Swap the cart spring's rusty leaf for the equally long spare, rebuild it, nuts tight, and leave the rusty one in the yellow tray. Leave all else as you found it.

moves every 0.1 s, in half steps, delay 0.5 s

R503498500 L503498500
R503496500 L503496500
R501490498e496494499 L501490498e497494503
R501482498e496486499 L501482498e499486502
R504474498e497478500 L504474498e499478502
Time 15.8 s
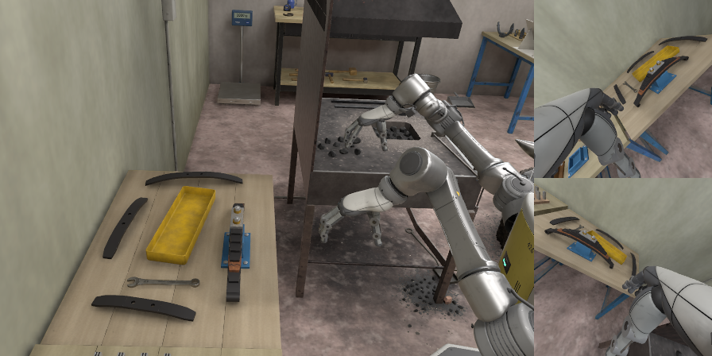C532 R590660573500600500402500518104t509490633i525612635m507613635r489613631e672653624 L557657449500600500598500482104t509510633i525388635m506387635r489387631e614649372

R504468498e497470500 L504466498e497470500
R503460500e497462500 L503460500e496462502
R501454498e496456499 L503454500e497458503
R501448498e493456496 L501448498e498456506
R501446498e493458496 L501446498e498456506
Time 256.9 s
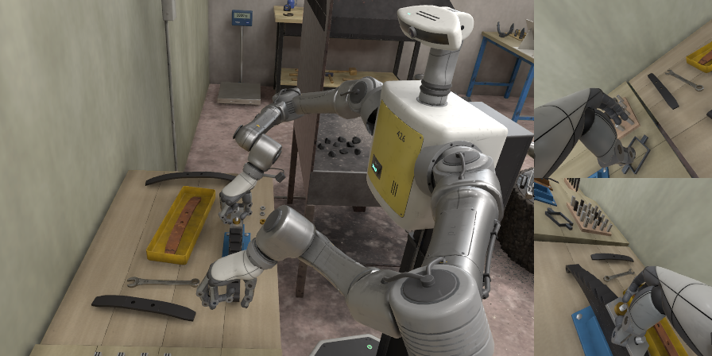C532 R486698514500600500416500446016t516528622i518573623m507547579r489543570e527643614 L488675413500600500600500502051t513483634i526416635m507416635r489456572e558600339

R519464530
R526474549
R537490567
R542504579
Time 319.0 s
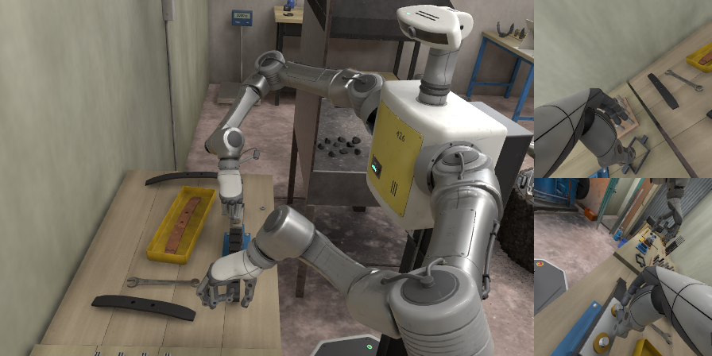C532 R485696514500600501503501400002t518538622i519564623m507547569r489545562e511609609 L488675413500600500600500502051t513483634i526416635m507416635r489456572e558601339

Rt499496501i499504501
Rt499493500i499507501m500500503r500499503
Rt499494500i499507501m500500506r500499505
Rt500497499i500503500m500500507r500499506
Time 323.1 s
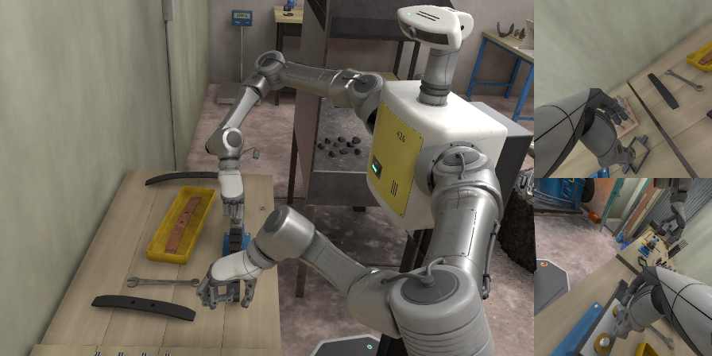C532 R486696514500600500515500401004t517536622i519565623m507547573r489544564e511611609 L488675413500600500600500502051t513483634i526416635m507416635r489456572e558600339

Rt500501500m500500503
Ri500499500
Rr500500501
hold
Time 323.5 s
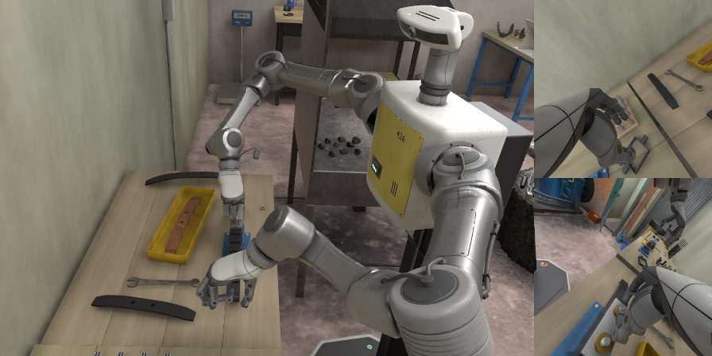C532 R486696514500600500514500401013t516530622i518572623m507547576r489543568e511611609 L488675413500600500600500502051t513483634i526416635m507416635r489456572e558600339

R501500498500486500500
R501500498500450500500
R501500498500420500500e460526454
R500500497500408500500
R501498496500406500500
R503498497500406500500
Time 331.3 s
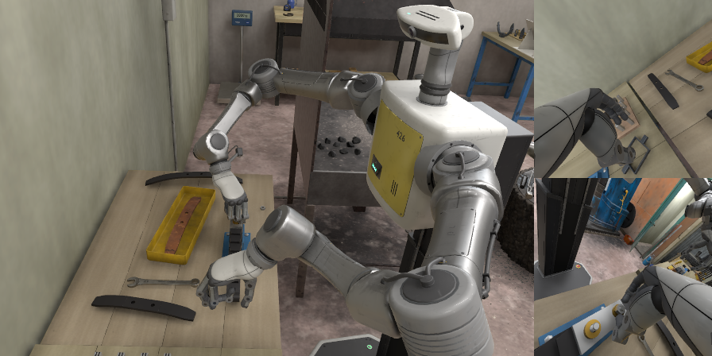C532 R486695513500600500555500416013t516530622i518572623m506547580r489543571e506616603 L488675413500600500600500502051t513483634i526416635m507416635r489456572e558600339

R519498546501406498500
R518500550503400500500
R519504551503398500500
R522508551503398500500
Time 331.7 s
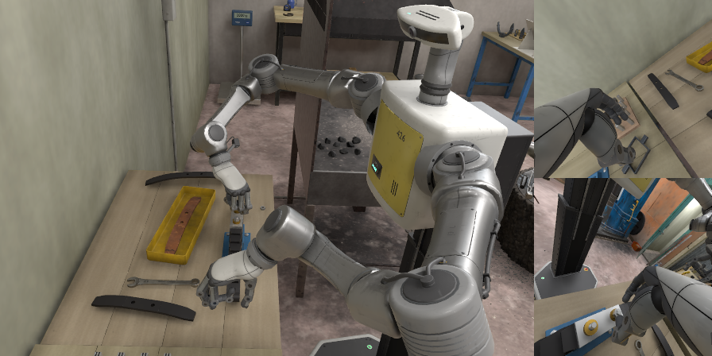C532 R487689516500600500568500427014t516529622i518573623m506547580r489544571e505612603 L488675413500600500600500502051t513483634i526416635m507416635r489456572e558600339

R522512551503398500500
R519518551503398500500e483482477
R519520551503398500500
R520522550503398500500
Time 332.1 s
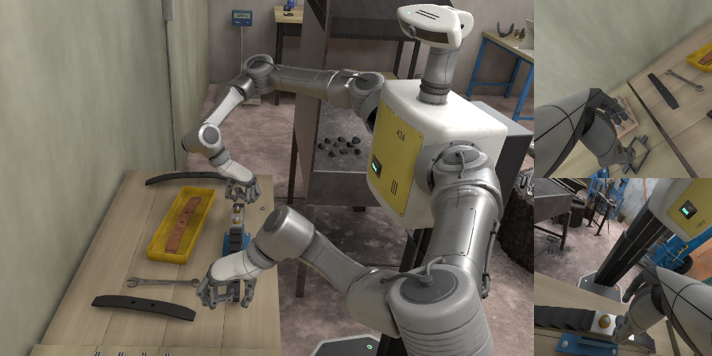C532 R490688526500600499599500484014t516529622i518573623m506547580r489544571e501611597 L488675413500600500600500502051t513483634i526416635m507416635r489456572e558600339

R522524551502398501500
R521526552502398501500
R519524551502398501500
R519524551502398501500e519480524
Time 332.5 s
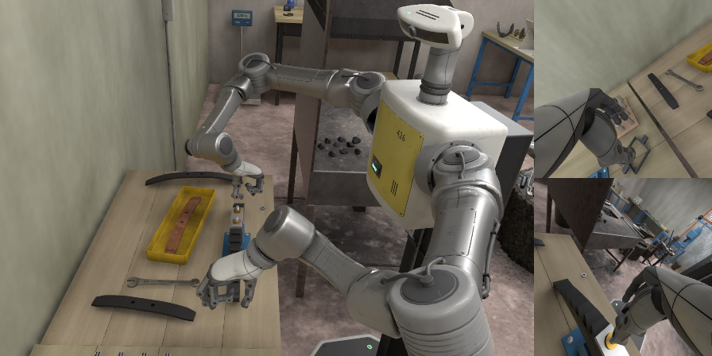C532 R494691537500600499583501556014t516529622i518573623m506547580r489544571e498608593 L488675413500600500600500502051t513483634i526416635m507416635r489456572e558600339

R521524552502398501500e528472535
R521524552502398501500
R520524550502398501500
R522524551500398500500
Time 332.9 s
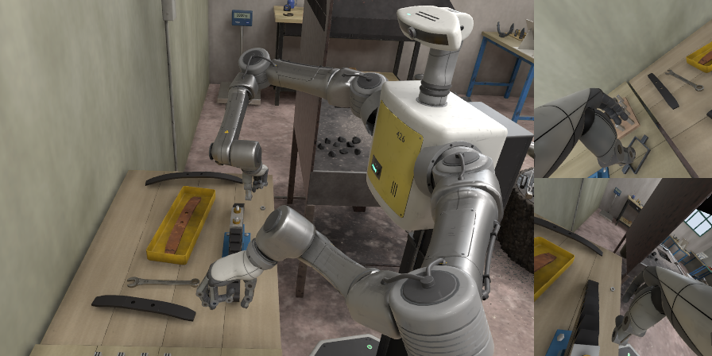C532 R498696548500600499522501598014t516529622i518573623m506547580r489544571e498605594 L488675413500600500600500502051t513483634i526416635m507416635r489456572e558600339

R521520545500410500500
R516512530499440502500
R512510511497466500500e558500543
R508508507499478502500e579526556
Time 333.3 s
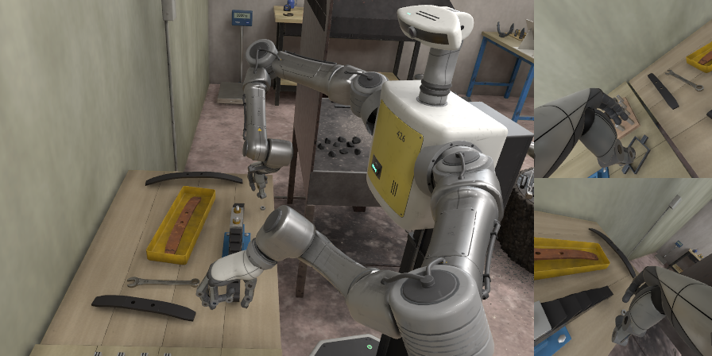C532 R501702559500600500449500586014t516529622i518573623m506547580r489544571e505600603 L488675413500600500600500502051t513483634i526416635m507416635r489456572e558600339

R505504510499480502500e598532561
R505502515499478502500e597524553
R507502517499478502500e585518540
R507504514499478502500e566508528
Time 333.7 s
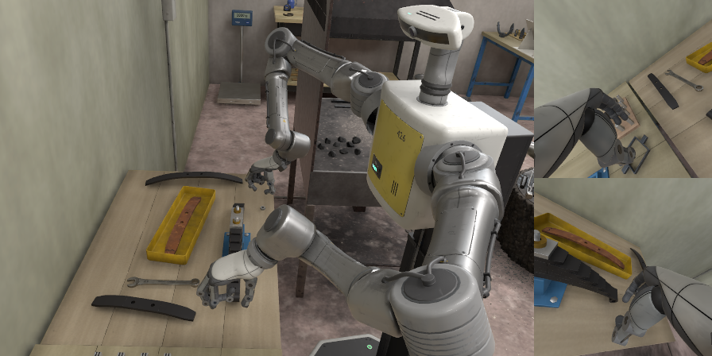C532 R504706568500600500409500541014t516529622i518573623m506547580r489544571e520593616 L488675413500600500600500502051t513483634i526416635m507416635r489456572e558600339

R505504512499478502500e557506520
R504504511499478502500e549502517
R508506515500472500500e552496516
R510508519500464500500e552492514
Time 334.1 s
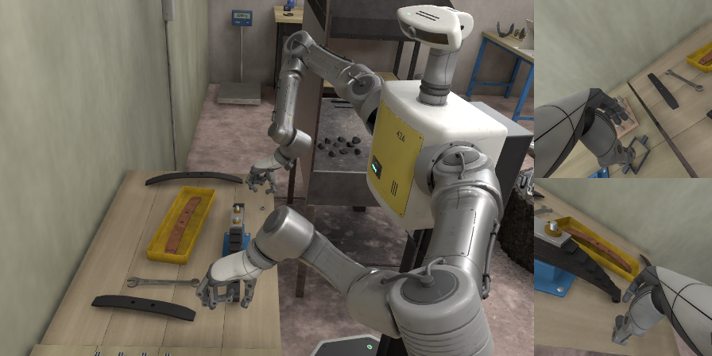C532 R505707569501600500403501525014t516529622i518573623m506547580r489544571e539599628 L488675413500600500600500502051t513483634i526416635m507416635r489456572e558600339

R510508522499458502500e545482510
R510508522499458502500e526474504
R510512522499454502500e511476499
R510516525499448502500e507482498
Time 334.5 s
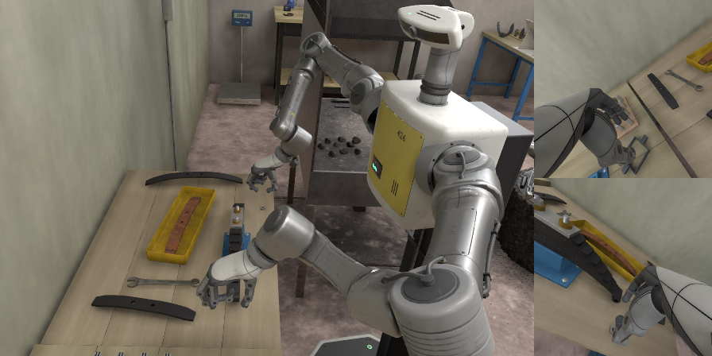C532 R506709572500600500400500509014t516529622i518573623m506547580r489544571e551600633 L488675413500600500600500502051t513483634i526416635m507416635r489456572e558600339

R511520523500452500500e507496501
R510524516500468500500e503512503
R505524510499482502500e496520502
R505522504e496524502
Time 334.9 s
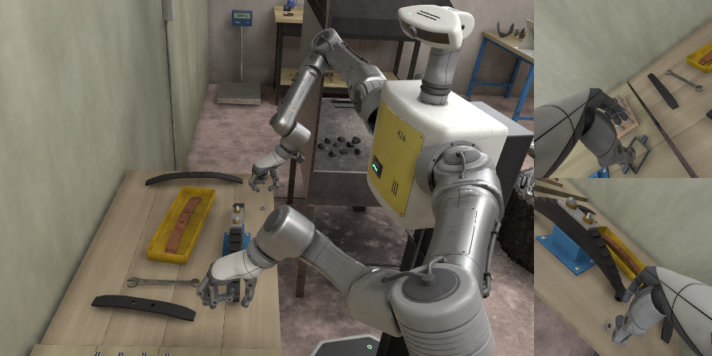C532 R508711577501600500402501479014t516529622i518573623m506547580r489544571e560596635 L488675413500600500600500502051t513483634i526416635m507416635r489456572e558600339

R504514498498498499500e500518503
R504506498
R503500500
hold
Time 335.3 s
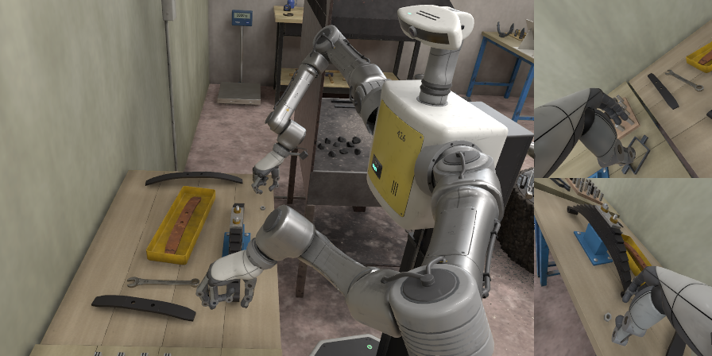C532 R509715581500600501414500449014t516529622i518573623m506547580r489544571e561595635 L488675413500600500600500502051t513483634i526416635m507416635r489456572e558600339

hold
R504498498
hold
R501502498
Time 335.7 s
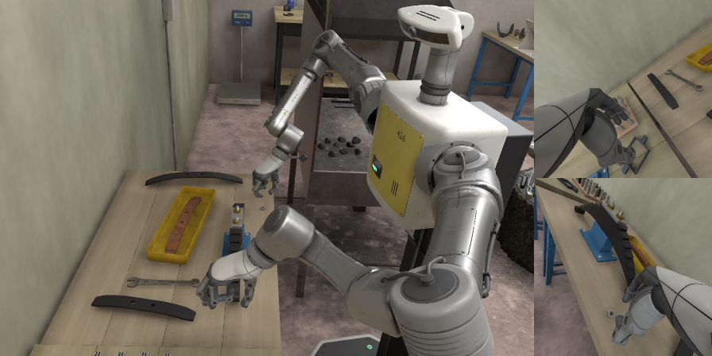C532 R509719582500600500416500446014t516529622i518573623m506547580r489544571e561598635 L488675413500600500600500502051t513483634i526416635m507416635r489456572e558600339

R500510497502504501500
R498520496502508501500
R497530495500512500500e516554506
R494534495500510500500e520562504
R497534497500508500500e519556503
R498528499
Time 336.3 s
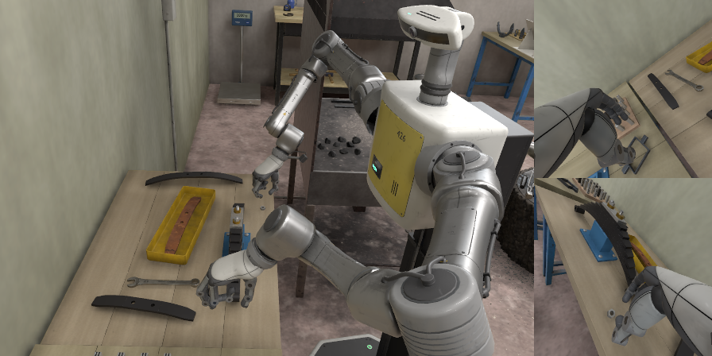C532 R509720582500600500416500446014t516529622i518573623m506547580r489544571e561599635 L488675413500600500600500502051t513483634i526416635m507416635r489456572e558600339

R500524497
R500520497502502501500
R503516497
R503510500
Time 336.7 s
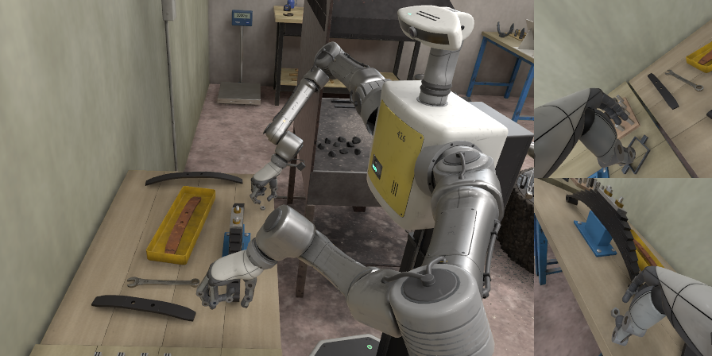C532 R508726581501600500412500452014t516529622i518573623m506547580r489544571e564608636 L488675413500600500600500502051t513483634i526416635m507416635r489456572e558600339

hold
Ri499500501
Rt500501500
Rt501504500i500497501
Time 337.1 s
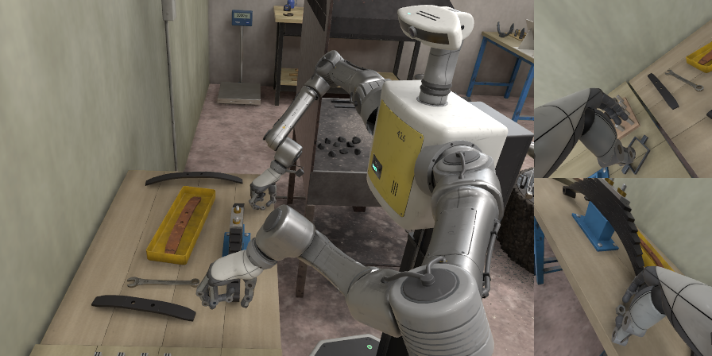C532 R507732581500600500411500454014t516529622i518573623m506547580r489544571e566616636 L488675413500600500600500502051t513483634i526416635m507416635r489456572e558600339

Ri501496501
Rt501504500
Rt500504500i500495500
Rt501504500i500495500
Rt501504500
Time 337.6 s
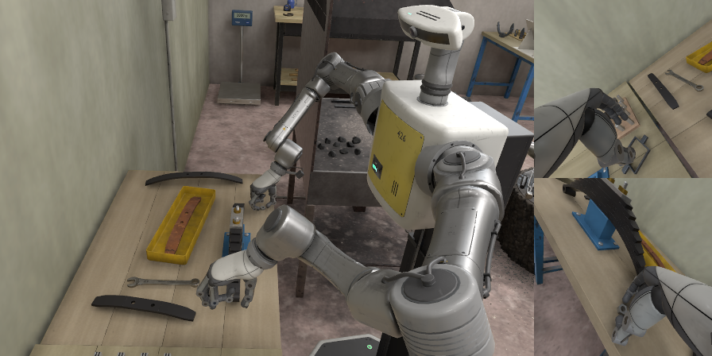C532 R507733581500600500411500454014t516529622i518572623m506547580r489544571e566618636 L488675413500600500600500502051t513483634i526416635m507416635r489456572e558600339

Rt501504500i501496500
Rt500501500i500499500
Rt500503499i500496499m500501498r500500498
Rt500503498i500496498m501500496r500500497
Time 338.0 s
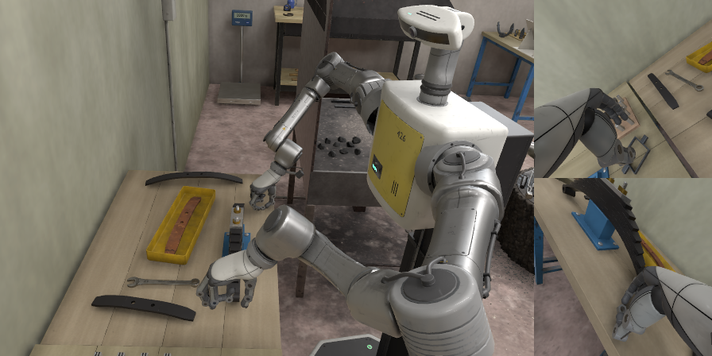C532 R507733581500600500411500454007t517534622i518568623m506547580r489544571e566617636 L488675413500600500600500502051t513483634i526416635m507416635r489456572e558600339

Rt500505498i500495498r500500497
Rt500504499i501495499m500500497r500500497
Rt500504499m500500497r500500497
Rt500504499m500500497r500500497
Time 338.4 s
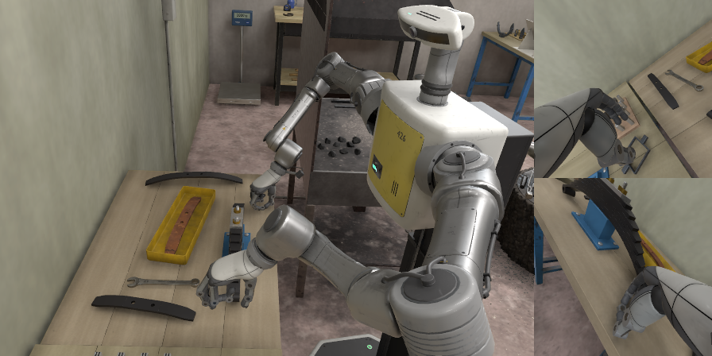C532 R507733581500600500411500454004t517536622i519566623m506546579r489544571e566617636 L488675413500600500600500502051t513483634i526416635m507416635r489456572e558600339

Rt500504499m500500497r500500497
hold
Rm500501497r500501498
R503496500
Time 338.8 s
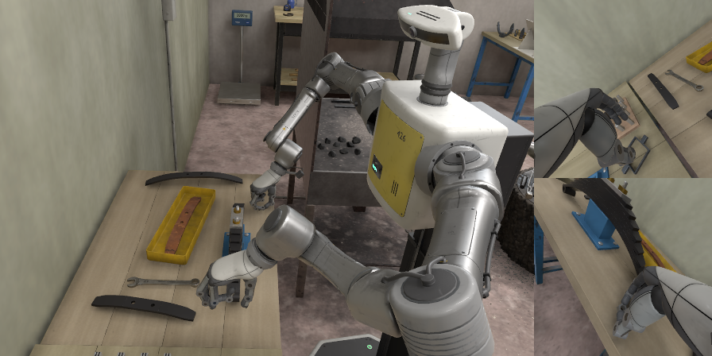C532 R507733581500600500411500454003t517537622i519565623m507547575r489544567e566618636 L488675413500600500600500502051t513483634i526416635m507416635r489456572e558600339

R503488500
R503478497r500501499
R503470497
R501466490
R496462483
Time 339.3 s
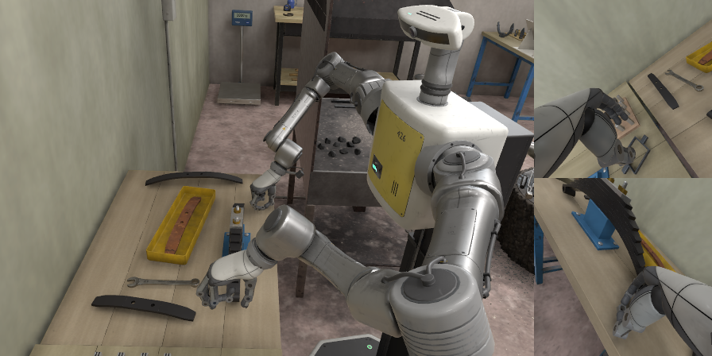C532 R507733581500600500411500454003t517537622i519565623m507547571r489544564e566617636 L488675413500600500600500502051t513483634i526416635m507416635r489456572e558600339

R489454467
R481448452
R477442438
R474434427
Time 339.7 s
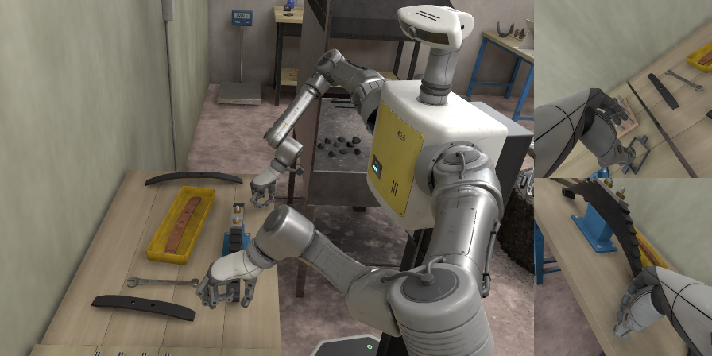C532 R507729581500600500411500454004t517537622i519565624m507548570r489545562e566614637 L488675413500600500600500502051t513483634i526416635m507416635r489456572e558600339

R471432421
R471434421
R470438418
R469440417
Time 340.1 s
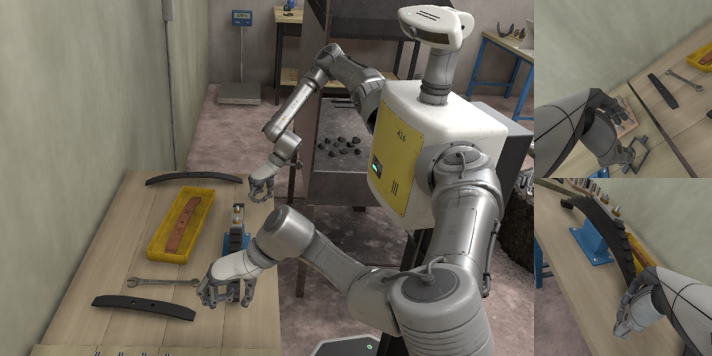C532 R505720574500600500411500454004t517537622i519565624m507548570r489545562e564609636 L488675413500600500600500502051t513483634i526416635m507416635r489456572e558600339

R469442417
R467444416
R471450421
R476460431
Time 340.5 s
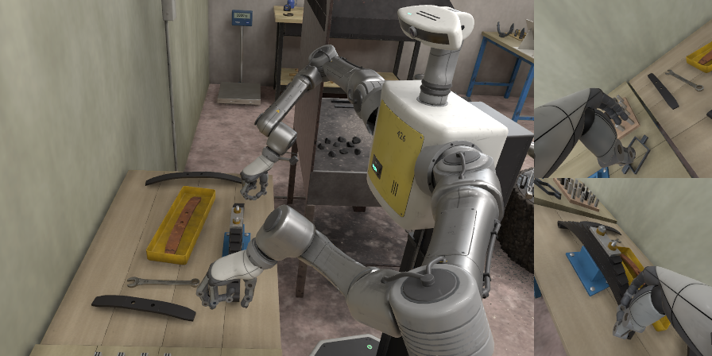C532 R498706558500600501411500454004t517537622i519565624m507548570r489545562e558611635 L488675413500600500600500502051t513483634i526416635m507416635r489456572e558600339

R482478450
R491494468499500502500
R498506485
R500512494
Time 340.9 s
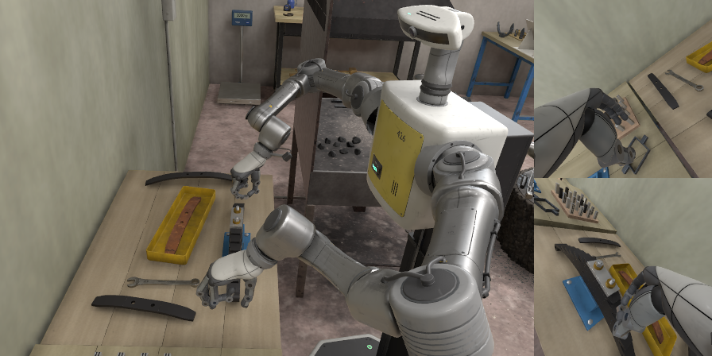C532 R491694540500600501411501454004t517537622i519565624m507548570r489545562e546623630 L488675413500600500600500502051t513483634i526416635m507416635r489456572e558600339

hold
hold
hold
R503506500
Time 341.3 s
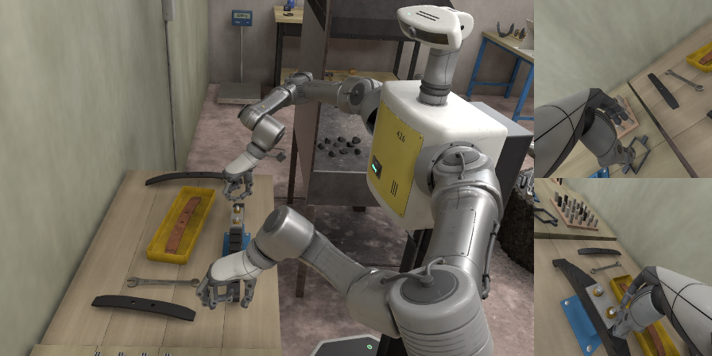C532 R486689529500600500411500454004t517537622i519565624m507548570r489545562e536631624 L488675413500600500600500502051t513483634i526416635m507416635r489456572e558600339

R503514500
R503514500
R503512500
R503510500
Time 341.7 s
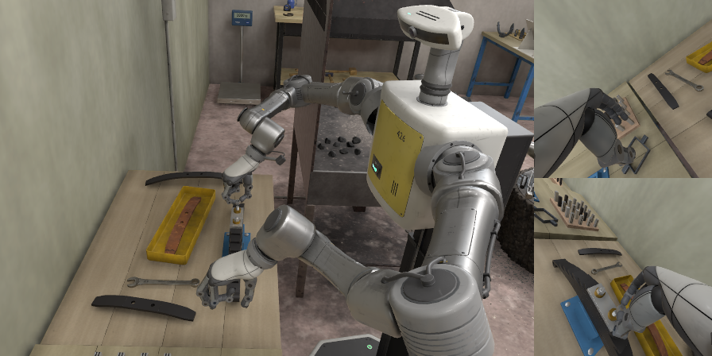C532 R486690528500600500411500454004t517537622i519565624m507548570r489545562e536633623 L488675413500600500600500502051t513483634i526416635m507416635r489456572e558600339

R503510500
hold
hold
hold
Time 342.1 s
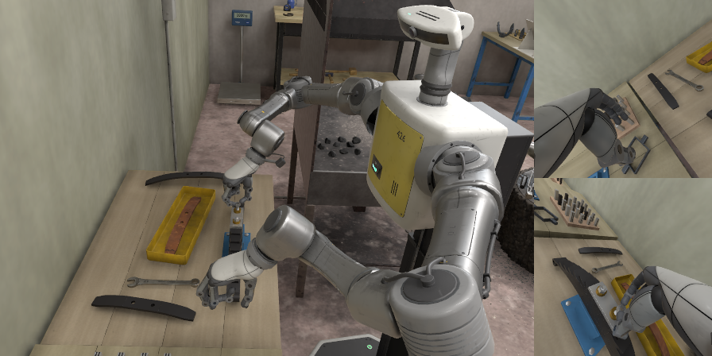C532 R486693528500600500411500454004t517537622i519565624m507548570r489545562e536634623 L488675413500600500600500502051t513483634i526416635m507416635r489456572e558600339

R503502500t500502500i500498499
R503504500t500499500i500499500
R503504500i500501500
R503504500500492500500t500499500
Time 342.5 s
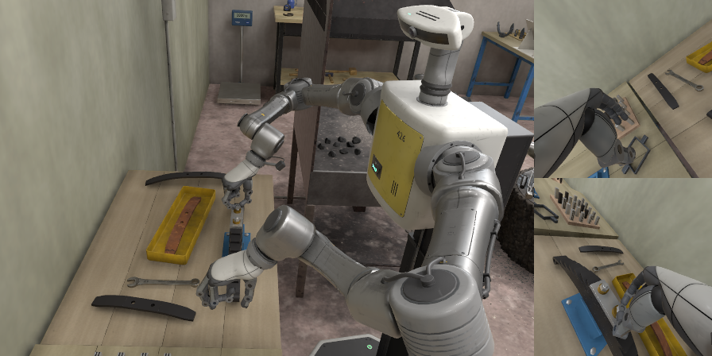C532 R486695528500600500411500454004t517537622i519565624m507548570r489545562e537636622 L488675413500600500600500502051t513483634i526416635m507416635r489456572e558600339

R503504500501458498500t500499500i500501500
R503500497501422498500t500499500i500501500e477414511
R500498494497426500500t500503499i500496498m500499510r500498508e459390504
R497496495496456502500t500508498i501491497m500499507r500499506e453400490
R499496502497480500500t501512496i502488495m500500502r500500501e456410483
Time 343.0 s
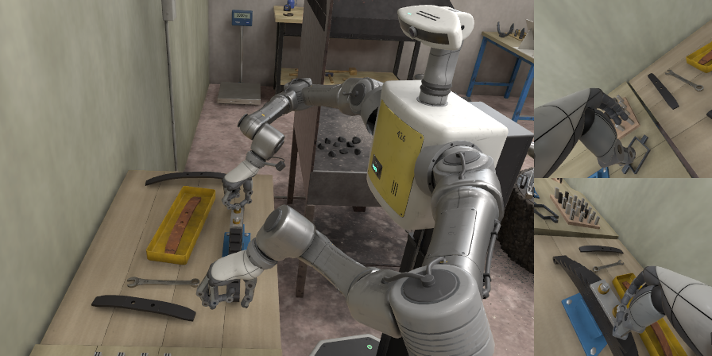C532 R486695528500600500411500454005t517536622i519566624m507548570r489545562e537636622 L488675413500600500600500502051t513483634i526416635m507416635r489456572e558600339

R501498496498488499500t501513496m500500497r500500497e449414474
R501500490498488499500t501512496m500500497r500500497e441410461 Le499500502
R497496500500488500500t501512496i501493497m500500497r500501497e440398450
R501498496498488499500t501512497i501495498m500500497r500501497e438400440
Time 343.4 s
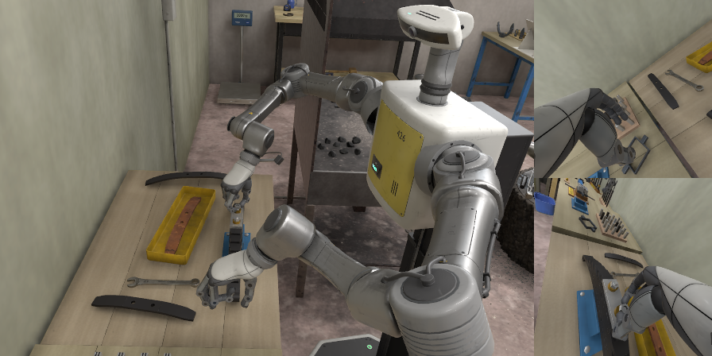C532 R487696527500600501438501422006t517535622i518567623m507547571r490545564e532621624 L488675413500600500600500502051t513483634i526416635m507416635r489456572e558600339

R504500490498488499500t501512497m500500497e433406425
R497496500500490500500t501512496m500500497r500501498e433400410
R493494508503490503500t501512496m500501498e446414416
R493494505503490503500t501512496m500501498r499501498e460440428
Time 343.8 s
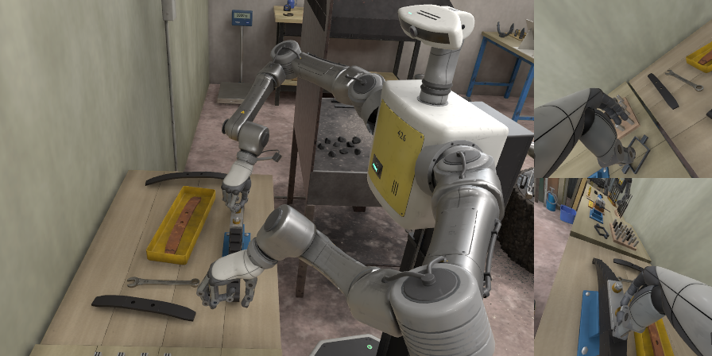C532 R487697526500600500448500414002t517536622i519561621m507547574r490544565e522602619 L488675413500600500600500502051t513483634i526416635m507416635r489456572e558600339

R495496503503490500500t501511496i501492496m500501499e467454437
R493496502501488498500t501511496m500501499
R493496502501488498500t501510496
R493498502502488501500
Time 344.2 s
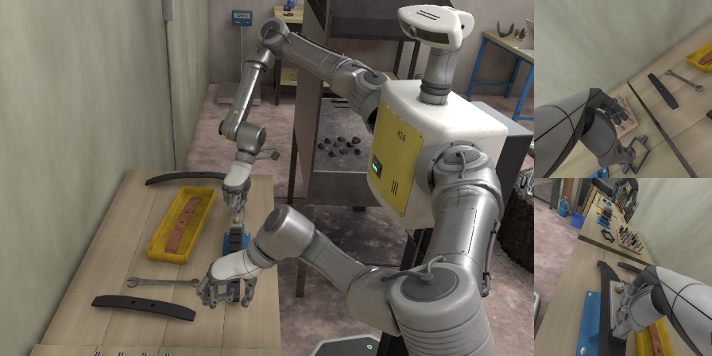C532 R487696527501600498456499410001t517536622i520561622m507547570r489545562e510582605 L488675413500600500600500502051t513483634i526416635m507416635r489456572e558600339

R493498502502488501500
R493498502502488501500e483484464
R493498502500488500500e487486470
R493498502500488500500e487488473
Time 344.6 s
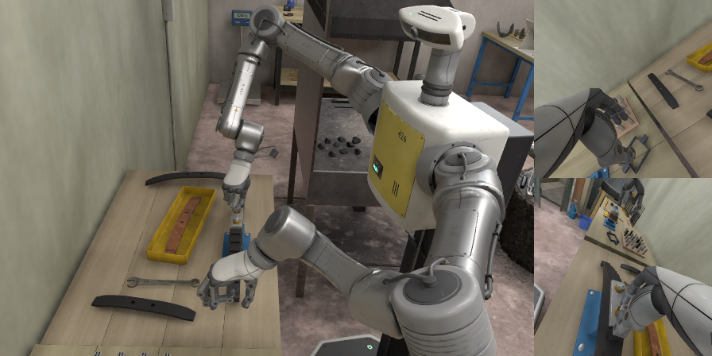C532 R487696527500600499463499407002t518538622i519563622m507548568r489546560e505573594 L488675413500600500600500502051t513483634i526416635m507416635r489456572e558600339

R493498502501488498500e488490474
R493498502501488498500
hold
R493498502502498501500
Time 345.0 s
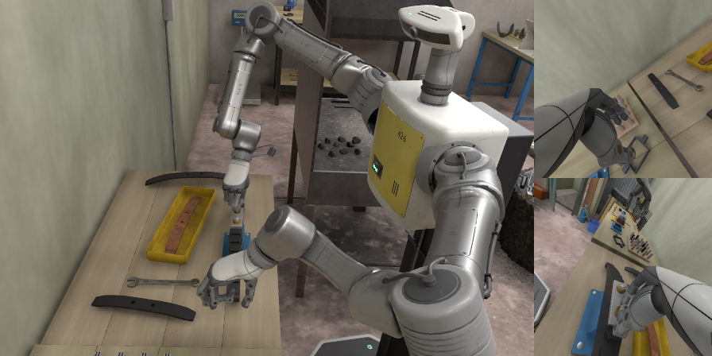C532 R487696527500600500471500404002t518538621i519563622m507549568r489546560e502569588 L488675413500600500600500502051t513483634i526416635m507416635r489456572e558600339

hold
R493498502500508500500
R493500499500538500500
R496500499500568500500
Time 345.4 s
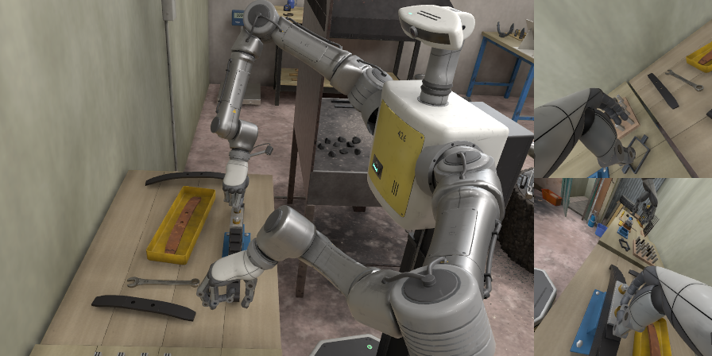C532 R487696527501600500480500402002t518538621i519563622m507549568r489546560e501568585 L488675413500600500600500502051t513483634i526416635m507416635r489456572e558600339

R499500504500584500500e571606631
R498498509500596500500t502512496i501495498e553606589
R495496506500608503500e517592539
R496496505502618504500t501509497i501492497e474574490
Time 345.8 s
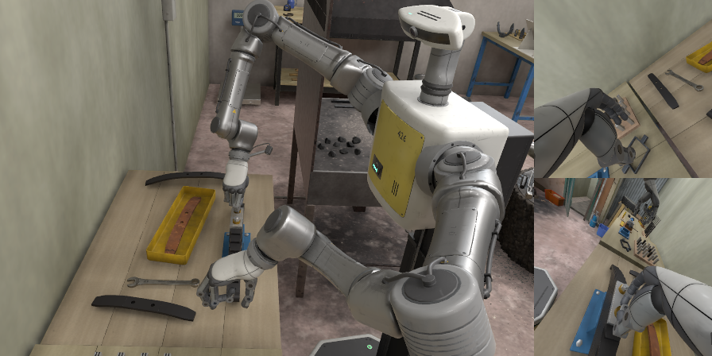C532 R487696527500600500479500402002t518538621i519563622m507549568r489546560e501568585 L488675413500600500600500502051t513483634i526416635m507416635r489456572e558600339

R496496505502622504500
R498498506500622503500e430572428
R502498507500622503500
R505496507503622503500
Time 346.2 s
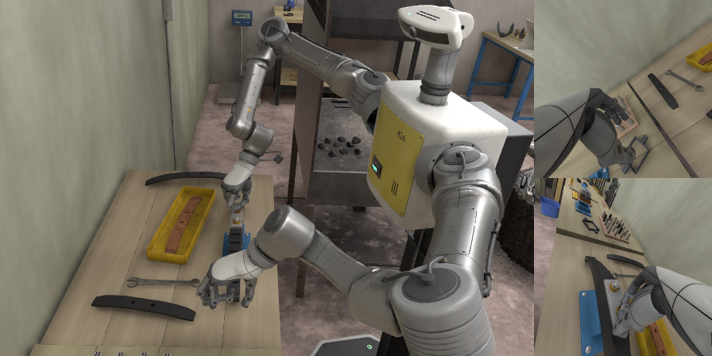C532 R487696527502600500429502429001t518538621i519563622m507549568r489546560e512586608 L488675413500600500600500502051t513483634i526416635m507416635r489456572e558600339

R508498507503622500500e449550413
R509498505501622498500e451508410
R510498504503622500500e453466411
R510496504503622500500e469468433
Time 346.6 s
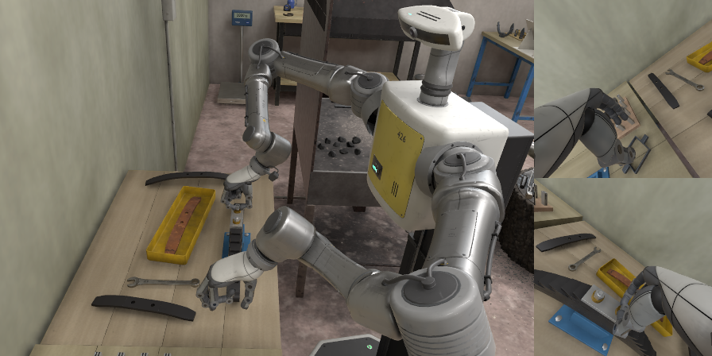C532 R486696527501600499400501509002t518538621i520563622m507549568r489546560e503602600 L488676412500600500600500502051t513483634i526416635m507416635r489456572e558600339

R511496502501622498500e485484463
R511498499500622497500e497502492
R510496498498622499500
R511496496500620500500
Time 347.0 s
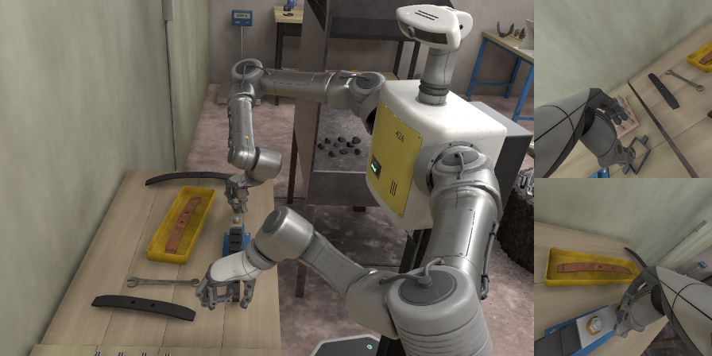C532 R486696527500600499445501584002t518538621i519563623m507549568r488546560e492611583 L488676413500600500600500502051t513483634i526416635m507416635r489456572e558600339

R510498495500622500500
R507498492498622499500
R505496491497622500500
R505496491499622502500
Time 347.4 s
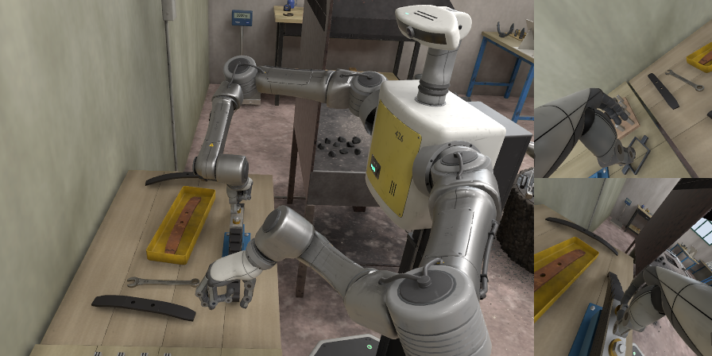C532 R486696527500600500532500595002t518538621i519564623m507549568r489546560e488606574 L488676413500600500600500502051t513483634i526416635m507416635r489456572e558600339

R502496491499622502500
R501496490499620502500
R498496490499622502500
R497496492497622503500
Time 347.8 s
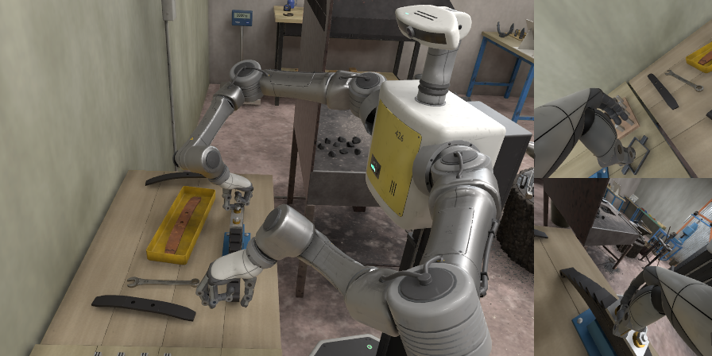C532 R486696528500600501594500534002t518538621i520563623m507549568r489546560e493613585 L488675413500600500600500502051t513483634i526416635m507416635r489456572e558600339

R494496495497620503500
R494496495496612502500
R493496496499600502500
R493496499499578502500t501506498i500496498
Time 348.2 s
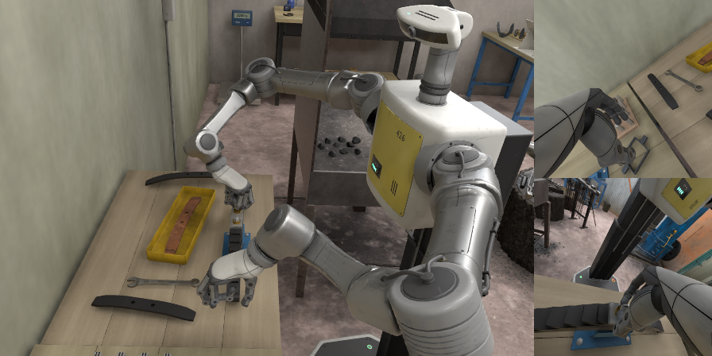C532 R487696528500600501586501448002t518538621i520563622m507549568r489546560e505614602 L488675413500600500600500502051t513483634i526416635m507416635r489456572e558600339

R493496499497542503500t500501500i500499500
Rt500499500i500501500
hold
Rt500500499i500501500
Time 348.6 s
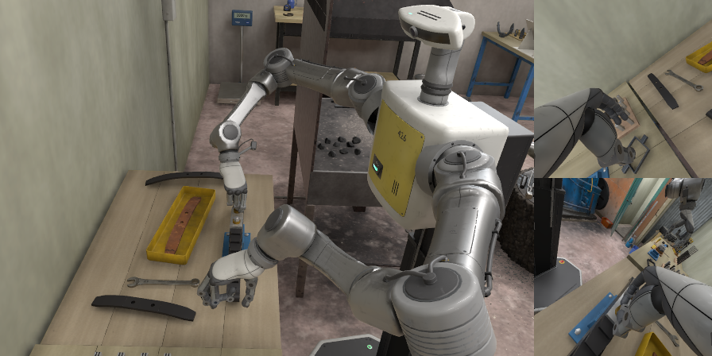C532 R487697528501600501517501401002t518538621i520563622m507549568r489546560e519610616 L489675413500600500600500502051t513483634i526416635m507416635r489456572e558600339

R494496500t500499500i500501500
Rt499496500i499504500
Ri499504500
Rt499497500i499504500
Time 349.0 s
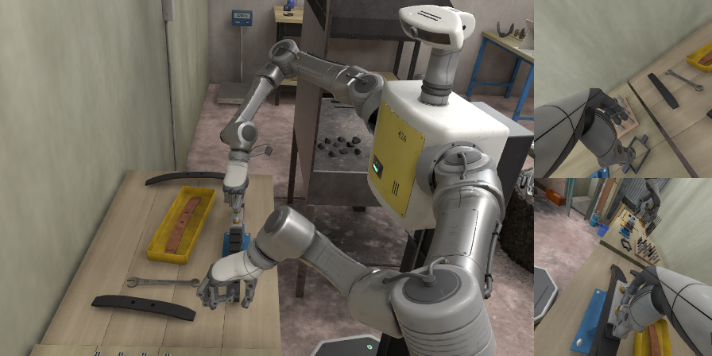C532 R487696527500600500481501402004t517536622i519564623m507549568r489546560e522604619 L488675413500600500600500502051t513483634i526416635m507416635r489456572e558600339

Rt500499500
Rm500499504r500499504
Rm500498507r501497507
Ri500500501m500498508r501497507
